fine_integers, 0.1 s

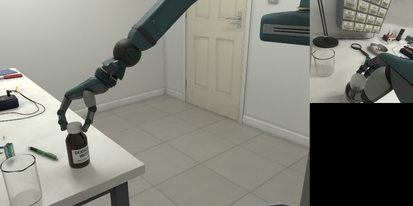R 268 761 111, -28 36 -89, 74 67 3, 38, tips 18 22 124, 25 76 126, 5 73 123. Camera -405 992 417, 76 -55 -34, -60 -80 -4
26848,76145,11103,-10885,-24767,-3085,3760,1812,2187,12368,2518,7613,12619,497,7281,12284

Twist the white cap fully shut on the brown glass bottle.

26869,76301,11390,-9833,-26439,-2216,3815,1825,2137,12371,2515,7632,12617,497,7381,12284
